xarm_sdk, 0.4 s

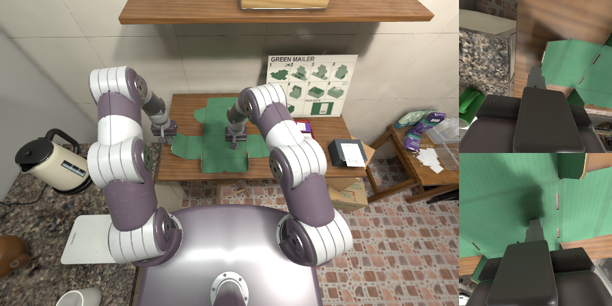R 496 -28 15, 0 -1 -100, 2 -100 1, 0. L 490 277 65, 0 1 -100, 3 -100 -1, 0. Base. Head 0 60. Camera 5 3 792, 50 0 -87, 0 -100 0
right.set_servo_cartesian([495.5, -27.9, 14.8, 179.5, 0.1, 1.0])
right.set_gripper_position(0)
left.set_servo_cartesian([489.8, 276.6, 65.4, -179.2, -0.1, 1.8])
left.set_gripper_position(0)
base.move(0.0, 0.0, 0.0)
head.move(0.0, 60.1)

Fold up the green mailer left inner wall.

right.set_servo_cartesian([497.3, -29.4, 13.7, 179.6, 0.2, 1.0])
right.set_gripper_position(90)
left.set_servo_cartesian([492.2, 269.7, 68.8, -179.0, -0.2, 1.8])
base.move(0.1, 0.0, 0.0)
